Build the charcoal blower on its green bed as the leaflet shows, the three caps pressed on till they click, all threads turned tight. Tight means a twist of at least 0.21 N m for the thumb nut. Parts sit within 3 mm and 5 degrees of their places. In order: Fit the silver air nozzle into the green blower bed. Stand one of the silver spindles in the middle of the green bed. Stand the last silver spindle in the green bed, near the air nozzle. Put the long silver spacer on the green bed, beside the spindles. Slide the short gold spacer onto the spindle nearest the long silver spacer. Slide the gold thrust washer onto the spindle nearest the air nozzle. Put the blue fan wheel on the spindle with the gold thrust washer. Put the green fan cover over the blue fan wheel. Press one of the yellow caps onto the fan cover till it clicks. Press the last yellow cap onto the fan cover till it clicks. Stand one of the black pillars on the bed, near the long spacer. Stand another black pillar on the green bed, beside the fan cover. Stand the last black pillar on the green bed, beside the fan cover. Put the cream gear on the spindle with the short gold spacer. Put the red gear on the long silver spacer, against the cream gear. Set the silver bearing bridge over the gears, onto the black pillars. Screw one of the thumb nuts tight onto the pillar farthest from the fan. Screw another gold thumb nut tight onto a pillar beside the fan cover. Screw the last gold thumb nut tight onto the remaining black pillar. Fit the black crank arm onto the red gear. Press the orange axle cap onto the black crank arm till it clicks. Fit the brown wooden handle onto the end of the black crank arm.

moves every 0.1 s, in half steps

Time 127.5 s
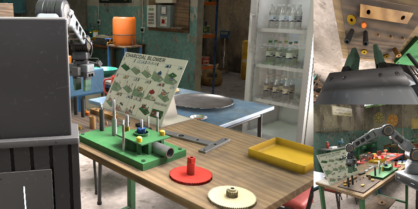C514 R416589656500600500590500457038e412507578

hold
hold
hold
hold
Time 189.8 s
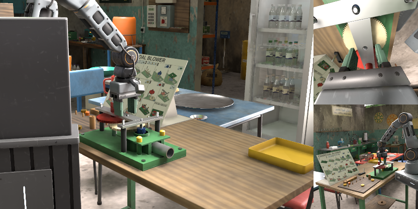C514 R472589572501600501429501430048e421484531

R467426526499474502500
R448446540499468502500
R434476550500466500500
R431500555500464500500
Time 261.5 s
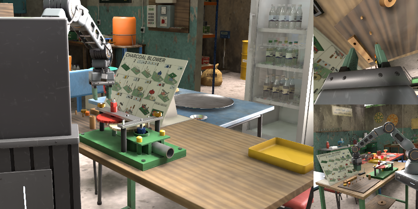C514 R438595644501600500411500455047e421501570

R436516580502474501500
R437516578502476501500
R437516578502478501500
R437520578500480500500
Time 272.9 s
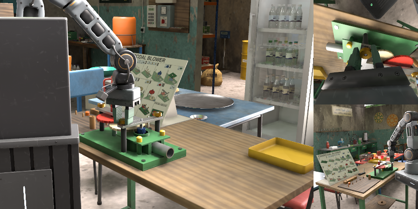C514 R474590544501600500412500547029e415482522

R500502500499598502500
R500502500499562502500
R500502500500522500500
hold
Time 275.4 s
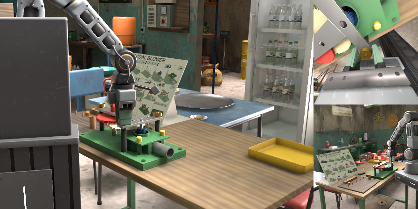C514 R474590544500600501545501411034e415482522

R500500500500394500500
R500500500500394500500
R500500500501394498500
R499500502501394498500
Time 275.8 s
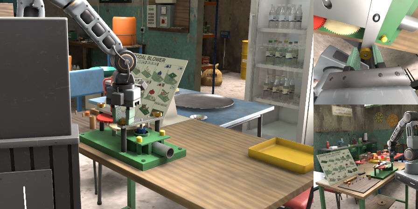C514 R474590544500600501596500472034e415482522

R500500500500394500500
R500500500500394500500
R500500500500394500500
R500500500500394500500
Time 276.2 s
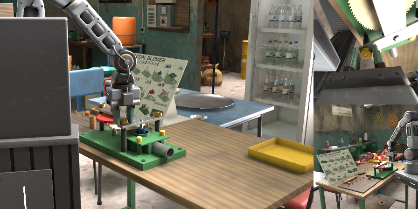C514 R473590544500600500586500551034e415482522

R500500500502394501500
R500500500502394501500
R500500500501394498500
R500500500501394498500
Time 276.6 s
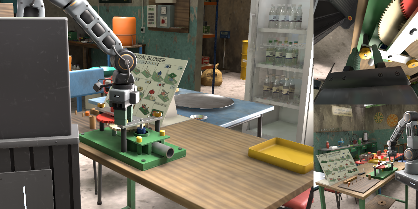C514 R474590544500600500521499598034e415482523

R500500500500418500500
R500500500500462500500
hold
hold
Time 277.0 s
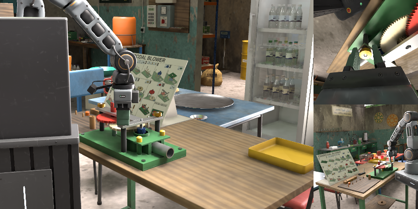C514 R473590544500600500494500600034e415482523

R500500500500502500493
hold
R500500500500500500500
R500500500500500500493
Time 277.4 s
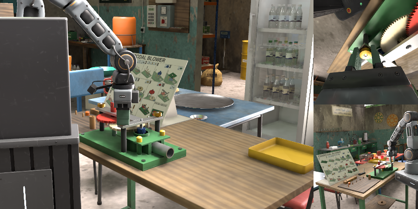C514 R473591544500600500494500600028e415482522

R500500500500500500493
hold
R500500500500524500493
R500500500500568500500
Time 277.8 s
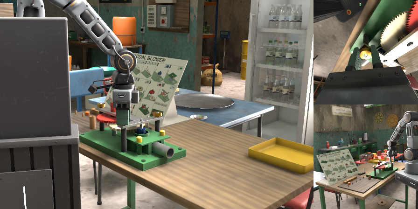C514 R473591544500600500509500600027e415482522

R500500500500596500500
R500500500499604502500
R500500500499606502500
R500500500500606500500
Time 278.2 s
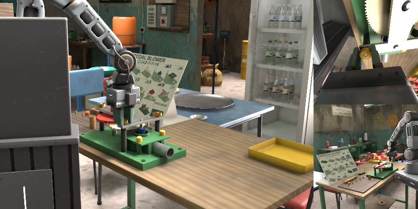C514 R473591544500600501578499562027e415482522

R500500500499606502500
R500500500499606502500
R500500500499606502500
R500500500499606502500
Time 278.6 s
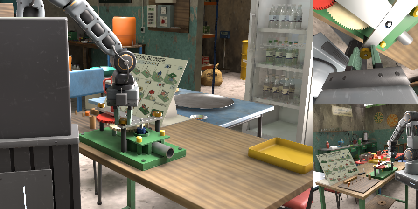C514 R473591544501600501599499485027e415482522

R500500500499606502500
R500500500499606502500
R500500500499606502500
R500500500499606502500
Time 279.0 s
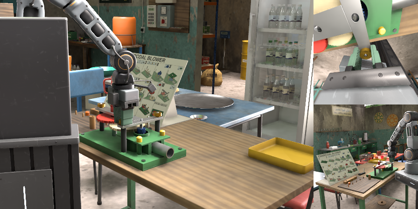C514 R473591544501600501557500418027e415482522

R500500500499606502500
R500500500499606502500
R500500500499606502500
R500500500499606502500
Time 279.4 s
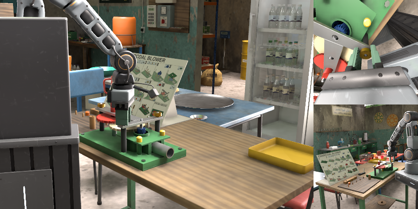C514 R473591544500600500479501402027e415482522

R500500500499606502500
R500500500499606502500
R500500500499606502500
R500500500499606502500
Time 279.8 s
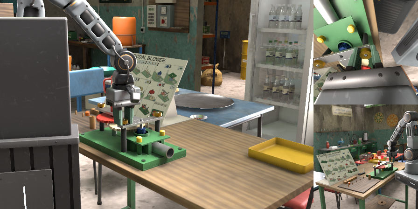C514 R473591544500600501414501448027e415482522

R500500500499606502500
R500500500499606502500
R500500500499608502500
R500500500499606502500
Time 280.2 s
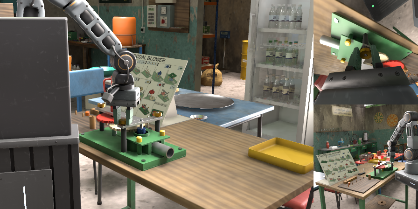C514 R473591544501600501404501528027e415482522

R500500500499606502500
R500500500499606502500
R500500500499582502500
R500500500499538502500
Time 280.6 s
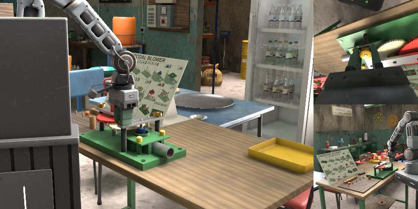C514 R473591544501600500442500581027e415482522

hold
hold
R500500500500500500510
R500500500500500500507
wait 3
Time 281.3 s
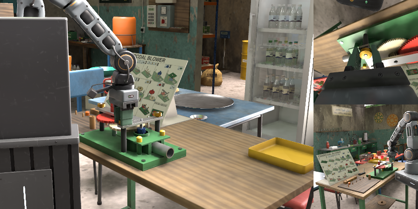C514 R473591544501600500443500582034e415482523

hold
R500500500500494500500
R500500500500456500500
R500500500500418500500
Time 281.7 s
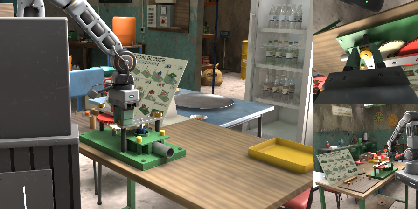C514 R474591544501600500431500573034e415482523

R500500500500402500500
R500500500500398500500
R500500500502398501500
R500500500502398501500
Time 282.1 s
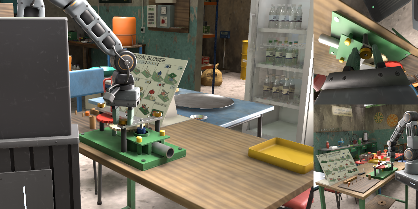C514 R473591544500600500400500504034e416482523

R500500500500398500500
R500500500500398500500
R500500500500398500500
R500500500500398500500
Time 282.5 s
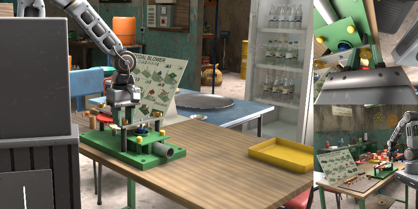C514 R474591544500600500427500432034e416482523

R500500500502398501500
R500500500502398501500
R500500500501398498500
R500498500501398498500
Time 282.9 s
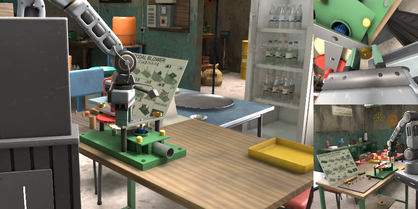C514 R474591544500600500496500400034e416482523

R500498500500398500500
R502500501500398500500
R499500502500398500500
R500500500500398500500
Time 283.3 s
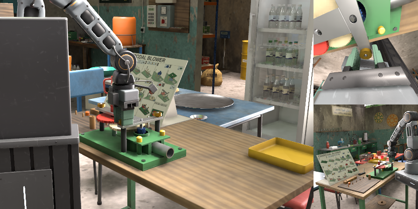C514 R474591544500600500568500427034e415482523

R500500500500400500500
R500500500502400501500
R500500500502398501500
R500500500501398498500
